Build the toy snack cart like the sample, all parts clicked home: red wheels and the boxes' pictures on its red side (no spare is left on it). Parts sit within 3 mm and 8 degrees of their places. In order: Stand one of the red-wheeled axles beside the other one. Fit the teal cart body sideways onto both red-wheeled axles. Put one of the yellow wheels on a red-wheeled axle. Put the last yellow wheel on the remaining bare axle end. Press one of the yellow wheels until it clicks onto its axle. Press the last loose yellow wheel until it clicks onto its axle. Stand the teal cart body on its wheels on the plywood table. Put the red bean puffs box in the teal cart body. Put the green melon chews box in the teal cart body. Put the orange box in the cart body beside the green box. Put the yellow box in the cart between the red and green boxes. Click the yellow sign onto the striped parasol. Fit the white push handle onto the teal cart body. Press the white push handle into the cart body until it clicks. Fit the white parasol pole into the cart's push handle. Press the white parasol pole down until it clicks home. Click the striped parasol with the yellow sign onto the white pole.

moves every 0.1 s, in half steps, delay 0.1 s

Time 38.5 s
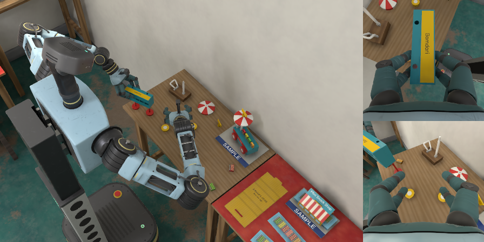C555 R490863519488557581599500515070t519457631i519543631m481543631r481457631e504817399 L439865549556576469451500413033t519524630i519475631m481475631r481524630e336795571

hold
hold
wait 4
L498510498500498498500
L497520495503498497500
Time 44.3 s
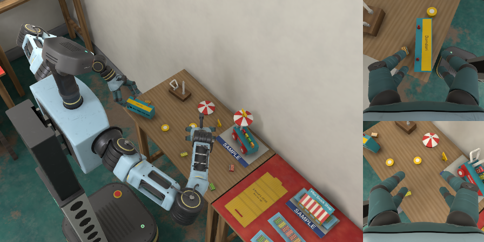C555 R515858487501576565600500498070t519457631i519543631m481543631r481457631e499799378 L434872550558576470452502412066t519542631i519459631m481459631r481541631e334794569

hold
hold
hold
L498498498
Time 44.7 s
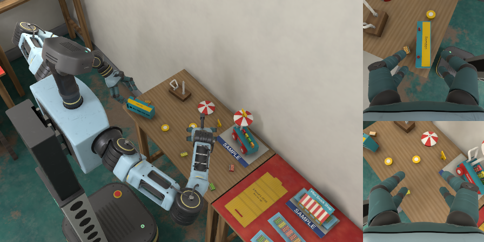C555 R516858487501576565600500498070t519457631i519543631m481543631r481457631e499799378 L433870551558576470451502413065t519541631i519459631m481459631r481541631e333793569

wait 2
Lt500504501i500496501m500496501r500504501
Lt500512502i500488502m500488502r500512502
Lt500520501i500480501m500480501r500520501
Lt500520499i500479499m500479499r500521499
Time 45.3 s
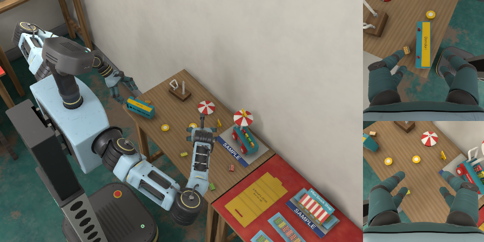C555 R516858487501576565600500498070t519457631i519543631m481543631r481457631e499799378 L433870551558576470451502413087t519552633i519449633m481449633r481551633e333792569

Lt500514498r500515498
Li500491499
hold
Lm500498500
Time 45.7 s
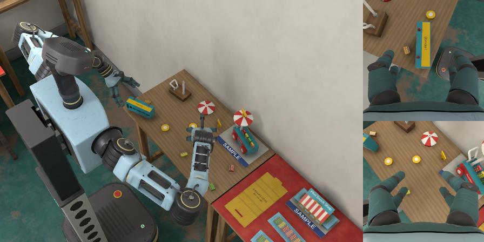C555 R516858487501576565600500498070t519457631i519543631m481543631r481457631e499799378 L433870551558576470451502413112t519566631i519434631m481435631r481565631e333792569

L500498498t500494500i500506500m500506500r500495500
L513498489503498507500t500488500i500512500m500513500r500488500
L528498478504498511500t500488500m500512500
L540498468507496516500t500489500i500510500m500511500r500489500
L546498467509496516500t500488500i500510500m500511500r500490500
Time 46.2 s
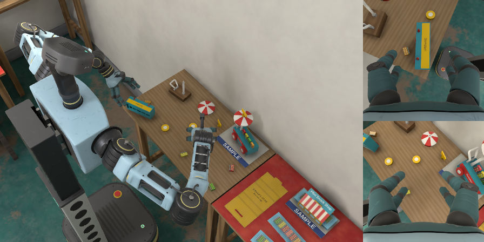C555 R516858487501576565600500498070t519457631i519543631m481543631r481457631e499799378 L435870549555578471452501412094t519554631i519444632m481446631r481555632e336796570

L549498466509496516500t500488495i500511500m500511496r500489498
L549498466509496516500t500489489i500510496m500511491r500489493e567546523
L547498465509496516500t500484482i500510490m500514485r500488487
L547496465508496518500t500486485i500514484m500515484r500484483
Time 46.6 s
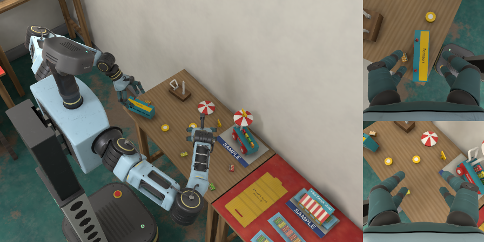C555 R516858487501576565600500498070t519457631i519543631m481543631r481457631e499799378 L443870544548584476454501411067t519539624i519456630m481458627r481542628e346804574

L547496464508496518500t500489488i500515483m500513486r500487485
L547498464508496518500t500496496i500512487m500509491r500490489
L547498464509496516500t500498497i500508491m500503496r500496495
L547498464509496516500t500499499i500503496m500502497r500498497
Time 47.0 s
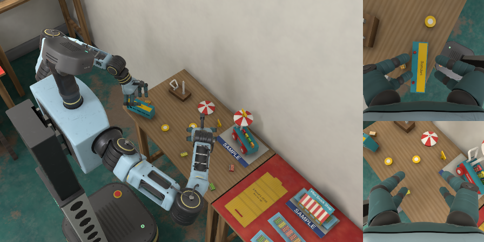C555 R516858487501576565600500498070t519457631i519543631m481543631r481457631e499799378 L451870538539590481455500410039t519526611i519472613m481473611r481527612e360811576

L547498465509496516500i500502498r500498498
L545500465508496518500t500497499i500505499m500506498r500495498
L544504467508496518500t500500499i500501499m500501500r500499499
L542508467508496518500t500501500m500499500
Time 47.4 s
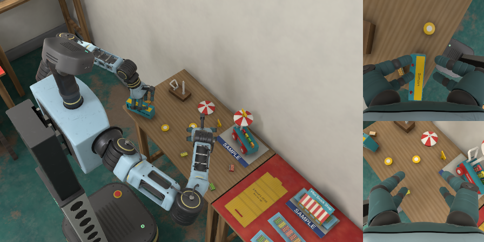C555 R516858487501576565600500498070t519457631i519543631m481543631r481457631e499799378 L458870533530594486458500409033t519524609i519476610m481476609r481524610e375816575

L540514468509498516500t500501500
L538522470507498516500
L535528473507496516500
L532534475509496516500
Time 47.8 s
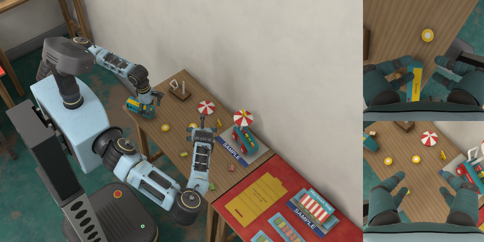C555 R516858487501576565600500498070t519457631i519543631m481543631r481457631e499799378 L465873528521597490459499409034t519525609i519475610m481475610r481525610e388819571

L532538475509496516500e571510469
L530540474509496516500
L530540476509496516500
L530540476509496516500
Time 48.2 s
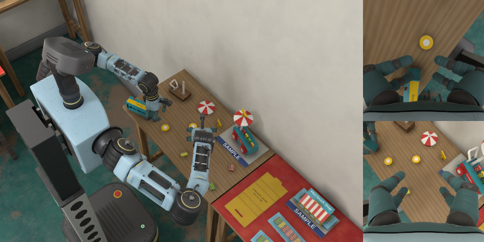C555 R516858487501576565600500498070t519457631i519543631m481543631r481457631e499799378 L470879524511599495461500408034t519525609i519475610m481475610r481525610e400821565

L530540476507498516500
L530538478507498516500
L520526484506498512500
hold
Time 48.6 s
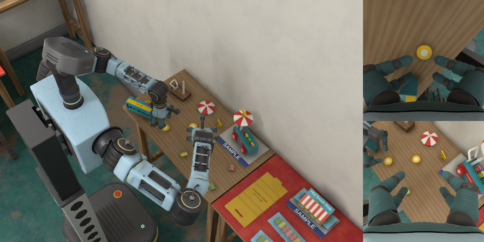C555 R516858487501576565600500498070t519457631i519543631m481543631r481457631e499799378 L475886520502600499463500407034t519525609i519475610m481475610r481525610e409823558

hold
L498500500
hold
hold
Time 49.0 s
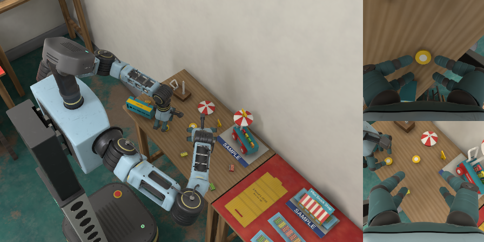C555 R516858487501576565600500498070t519457631i519543631m481543631r481457631e499799378 L476887519500600500463500407034t519525609i519475610m481475610r481525610e410823557

hold
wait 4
L497500503
hold
hold
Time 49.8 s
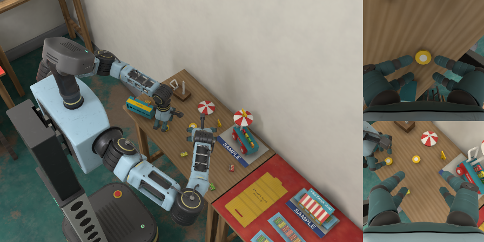C555 R516858487501576565600500498070t519457631i519543631m481543631r481457631e499799378 L476887519500600500463500407034t519525609i519475610m481475610r481525610e410823557

hold
hold
L496514501
L496530501
L496540501
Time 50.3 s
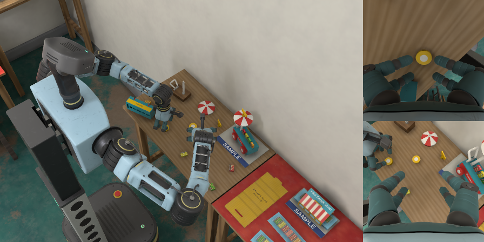C555 R516858487501576565600500498070t519457631i519543631m481543631r481457631e499799378 L476889520500600500463500407034t519525609i519475610m481475610r481525610e410824557

L498540502
L498536502
L498532500
L496522499
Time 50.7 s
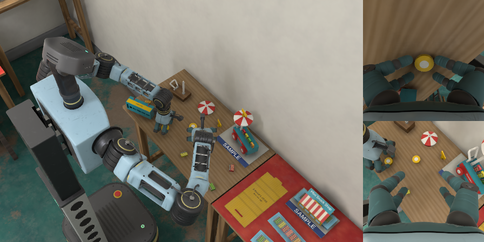C555 R516858487501576565600500498070t519457631i519543631m481543631r481457631e499799378 L476895520500600500463500407034t519525609i519475610m481475610r481525610e409826555

L496512499
hold
hold
hold
hold
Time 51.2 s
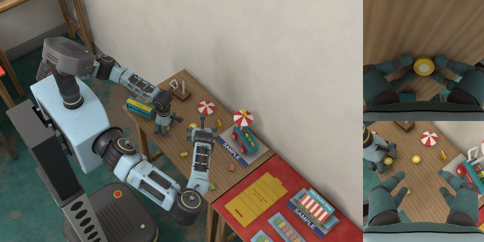C555 R516858487501576565600500498070t519457631i519543631m481543631r481457631e499799378 L476897520500600500463500407034t519525609i519475610m481475610r481525610e409827555

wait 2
Lt500495500i500504500m500505500r500496500
hold
Lt500495500i500504500r500496500
Lt500495500i500505500m500505500r500495500
Lt500495500i500505500m500505500r500495500
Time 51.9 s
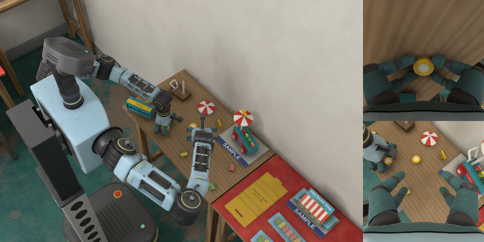C555 R516858487501576565600500498070t519457631i519543631m481543631r481457631e499799378 L476897520500600500463500407024t519519609i519479609m481480609r481521610e409827555

Lt500495500i500505500m500505500r500495500
Lt500500499i500505500m500501500r500495500
Lt500499499i500502499m500502499r500498499
Lt500497498i500505497m500505497r500496497
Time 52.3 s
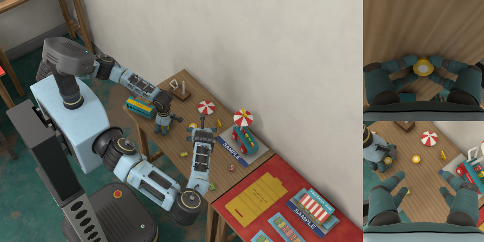C555 R516858487501576565600500498070t519457631i519543631m481543631r481457631e499799378 L476897520500600500463500407019t519517609i519483610m481482610r481517610e409827555

Lt500494497i500507495m500508495r500493495
Lt500494496i500508494m500509494r500492494
Lt500495497
L498482502m500507496r500494496
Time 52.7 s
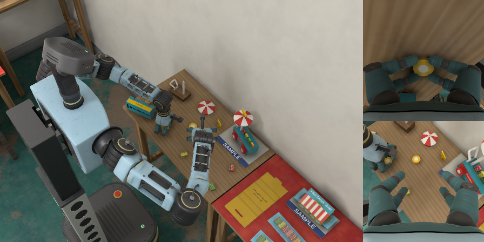C555 R516858487501576565600500498070t519457631i519543631m481543631r481457631e499799378 L476897520500600500463500407014t519515608i519484608m481485608r481515608e409827555

L495454505i500506496
L484422515e491468533
L471398530e474456550
L454398551
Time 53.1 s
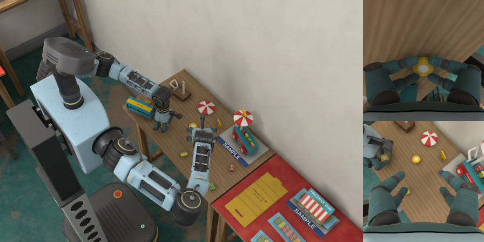C555 R516858487501576565600500498070t519457631i519543631m481543631r481457631e499799378 L474887522500600500463500407014t519515608i519484608m481485608r481515608e407823559

L435416571
L419446586
L410470599
L419488586
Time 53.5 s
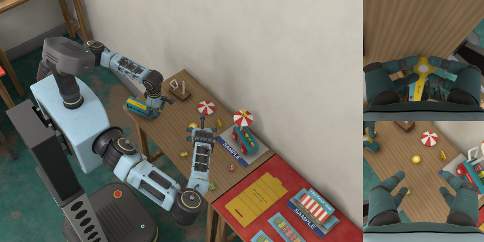C555 R516858487501576565600500498070t519457631i519543631m481543631r481457631e499799378 L461876536501600500463501407014t519515608i519484608m481485608r481515608e395817570

L446496558500500502500
hold
L490500510
hold
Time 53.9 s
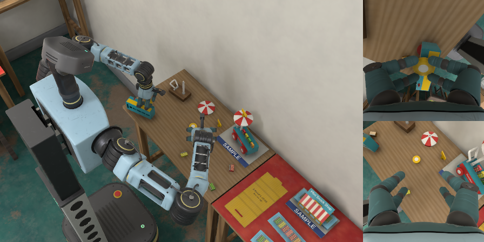C555 R516858487501576565600500498070t519457631i519543631m481543631r481457631e499799378 L457876542500600500463500407014t519515608i519484608m481485608r481515608e387816573

hold
hold
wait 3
L498506500
L498514500
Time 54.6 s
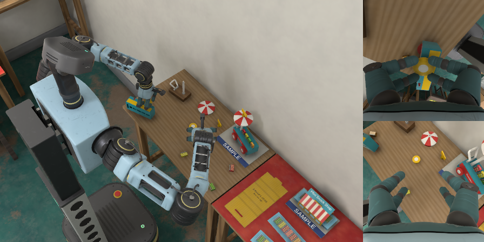C555 R516858487501576565600500498070t519457631i519543631m481543631r481457631e499799378 L457876542500600500463500407014t519515608i519484608m481485608r481515608e387816573

L498516500
L498516498
L498512498
L498512500
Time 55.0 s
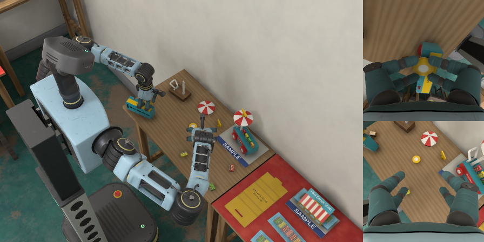C555 R516858487501576565600500498070t519457631i519543631m481543631r481457631e499799378 L457879542500600500463500407014t519515608i519484608m481485608r481515608e387817572

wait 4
Lt500498499i500503498m500503498r500497498
L498498500t500500501i500500501m500501500r500501500
Lt500502500i500498500m500498500r500502500
L498494500t500504500i500495500m500496500r500504500
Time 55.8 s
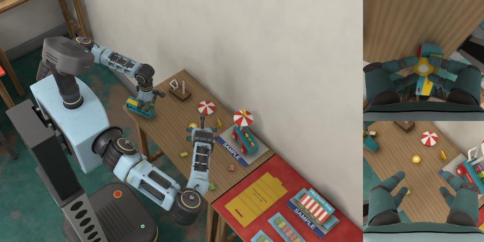C555 R516858487501576565600500498070t519457631i519543631m481543631r481457631e499799378 L457880542500600500463500407016t519516609i519483609m481484608r481517608e387817572

L498478500t500510501i500491501m500490501r500509501
L498462500t500511502i500490502m500489502r500510502e505482507
L498464500t500507502i500494502m500493502r500507502
Li500497501m500497501r500503501
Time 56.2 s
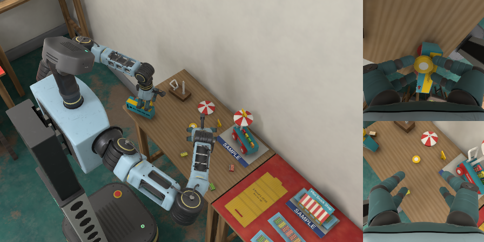C555 R516858487501576565600500498070t519457631i519543631m481543631r481457631e499799378 L457876542500600500463500407034t519525610i519475610m481475610r481524609e387815573

hold
hold
hold
B501499500
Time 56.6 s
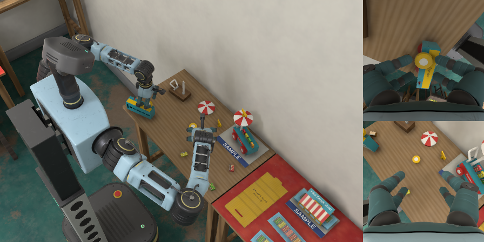C555 R516858487501576565600500498070t519457631i519543631m481543631r481457631e499799378 L457874542500600500463500407036t519526610i519474610m481474610r481526610e387815573

B505492500
B513479500
L502500498502500500500 B521467500
B524463500
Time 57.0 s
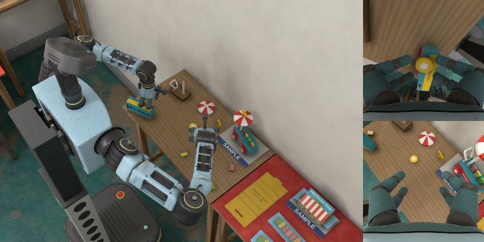C555 R523857484502576564600499498070t519457631i519543631m481543631r481457631e508799375 L464874539501600500463500407036t519526610i519474610m481474610r481526610e396815570

L507500495 B522467500
B514478500
hold
hold
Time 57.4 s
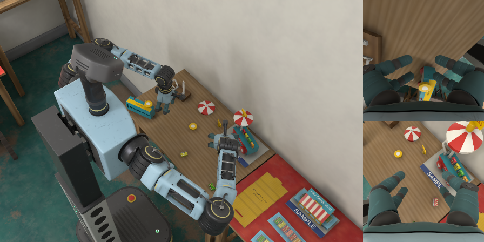C555 R537858480501576565600500498070t519457631i519543631m481543631r481457631e519799371 L477874535500600501463501407036t519526610i519474610m481474610r481526610e406815567

hold
hold
hold
hold
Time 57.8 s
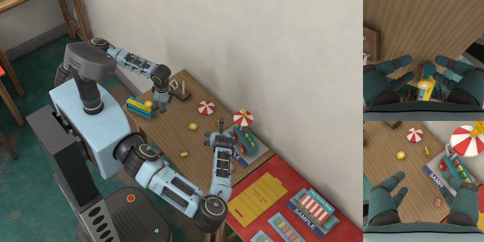C555 R535858480501576565600500498070t519457631i519543631m481543631r481457631e518799372 L476874535500600501463501407036t519526610i519474610m481474610r481526610e406815567

hold
hold
hold
hold
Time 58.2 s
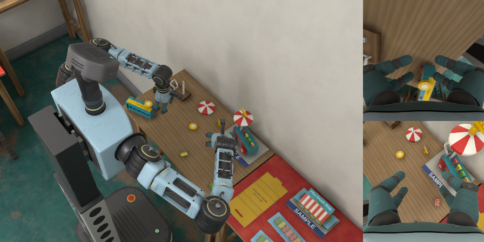C555 R535858480501576565600500498070t519457631i519543631m481543631r481457631e518799371 L476874535500600501463501407036t519526610i519474610m481474610r481526610e406815567

hold
hold
hold
L528512486t500499499i500501499
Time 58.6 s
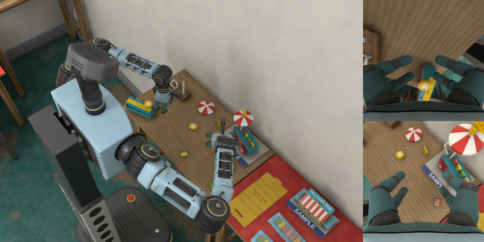C555 R535858480501576565600500498070t519457631i519543631m481543631r481457631e518799371 L476874535500600501463501407036t519526610i519474610m481474610r481526610e406815567

L560524472t500498499i500503499m500503499r500497499
L586534462t500499500i500501500m500501500r500499500
L598536458
L598536457t500501500i500499500m500499500r500501500
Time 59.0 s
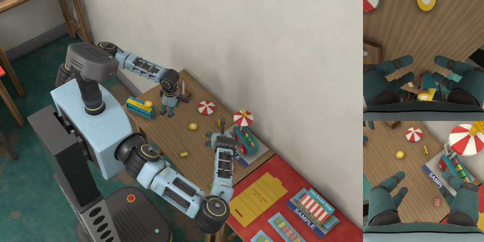C555 R536858480501576565600500498070t519457631i519543631m481543631r481457631e518799372 L490880529499600501463500407034t519525610i519475610m481475610r481525610e418818561

L598536455498500498500
L598536457
L594536458
L566526470
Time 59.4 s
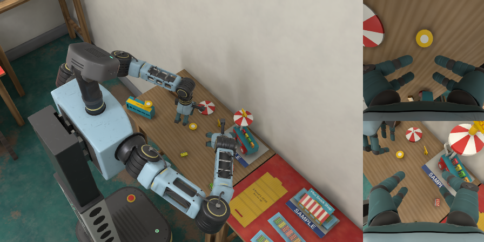C555 R535858480501576565600500498070t519457631i519543631m481543631r481457631e518799371 L505886522499600500463499407035t519526610i519475610m481475610r481525610e432820549

hold
L512504494
hold
hold
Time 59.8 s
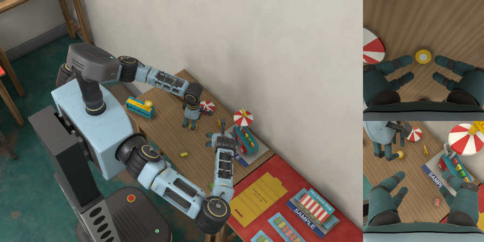C555 R535858480501576565600500498070t519457631i519543631m481543631r481457631e518799371 L508887521500600500463500407035t519526610i519475610m481475610r481525610e436821545

hold
hold
L498498500
hold
hold
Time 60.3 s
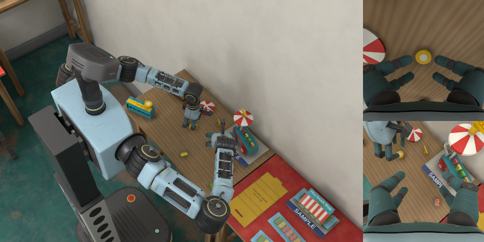C555 R535858480501576565600500498070t519457631i519543631m481543631r481457631e518799371 L508887521500600500463500407035t519526610i519475610m481474610r481525610e436821545

L498516500
L498532500e507504489
L498540500
L498538500
L498536500
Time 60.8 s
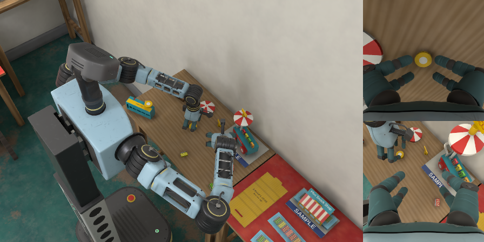C555 R535858480501576565600500498070t519457631i519543631m481543631r481457631e518799372 L509892521500600500463500407035t519526610i519475610m481474610r481525610e437822544

L498532500
L498522500
hold
hold
